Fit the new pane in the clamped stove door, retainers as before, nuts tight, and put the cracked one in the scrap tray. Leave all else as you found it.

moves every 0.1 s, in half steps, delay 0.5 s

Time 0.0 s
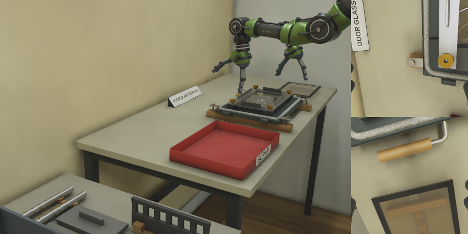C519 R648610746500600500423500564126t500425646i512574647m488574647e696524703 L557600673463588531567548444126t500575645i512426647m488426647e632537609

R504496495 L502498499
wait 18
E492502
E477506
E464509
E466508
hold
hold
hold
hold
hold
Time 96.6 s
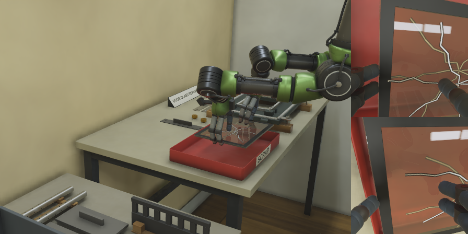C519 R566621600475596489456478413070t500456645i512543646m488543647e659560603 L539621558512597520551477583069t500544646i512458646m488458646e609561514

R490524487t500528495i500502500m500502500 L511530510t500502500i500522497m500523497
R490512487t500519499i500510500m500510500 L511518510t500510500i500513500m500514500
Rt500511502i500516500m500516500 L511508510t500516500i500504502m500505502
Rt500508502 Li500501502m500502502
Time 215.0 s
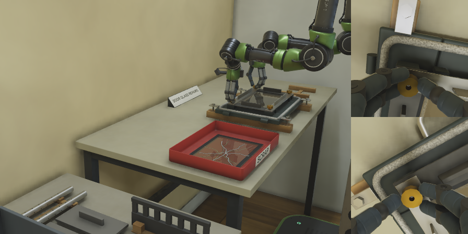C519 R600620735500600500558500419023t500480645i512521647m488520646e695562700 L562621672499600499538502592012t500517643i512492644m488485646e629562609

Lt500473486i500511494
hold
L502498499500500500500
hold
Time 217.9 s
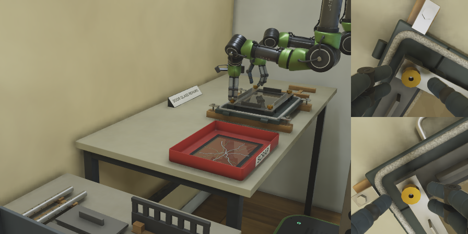C519 R602615736500600499558499418043t500469645i512530647m488530647e696561700 L563615670499600499511501599044t500531645i512470646m488470646e634562606

R597456556502510499500 L500456388500450500500
R590458553502510499500 L499458393500452500500
R574466542502508499500 L499466414498460501500
R554476531502506499500 L499476437498472501500
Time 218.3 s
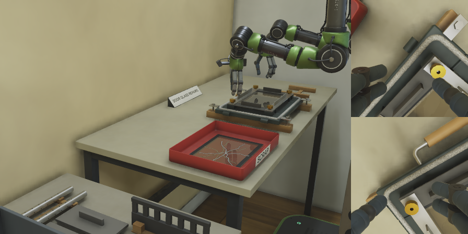C519 R614606743500600499554499416053t500464645i512534647m488535647e702561697 L563606656500600500490500600054t500536645i512465646m488465646e640561603

R531486516 L500486465498484501500
R514494508
L501498495
R502500499
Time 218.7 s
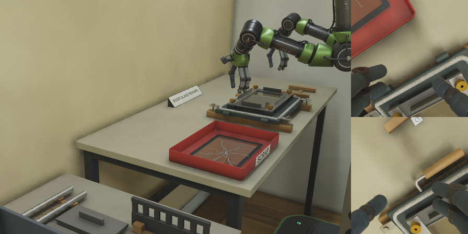C519 R630599753500600499549500413053t500464645i512535647m488535647e708559689 L562598637500600501461499592054t500536645i512465646m488465646e651560603

hold
hold
hold
hold
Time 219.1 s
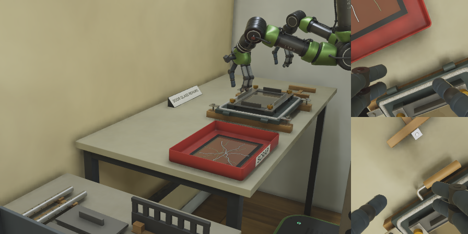C519 R636596756500600500547500412053t500464645i512535647m488535647e708558685 L562596631500600501452499588054t500536645i512465646m488465646e654559604

hold
hold
hold
hold
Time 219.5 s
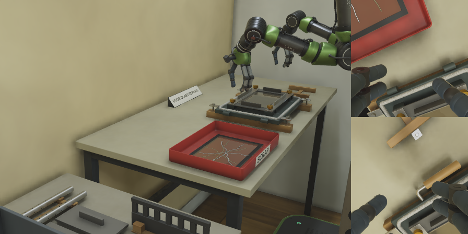C519 R636596756500600500547500412053t500464645i512535647m488535647e708558685 L562596631500600500452500588054t500536645i512465646m488465646e654559604

hold
hold
hold
hold
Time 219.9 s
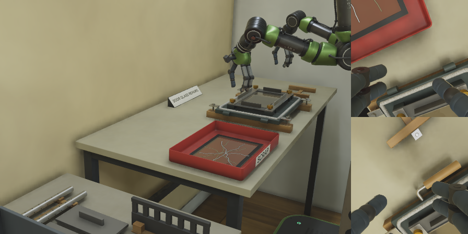C519 R636596756500600500547500412053t500464645i512535647m488535647e708558685 L562596631500600500452500588054t500536645i512465646m488465646e654559604

done
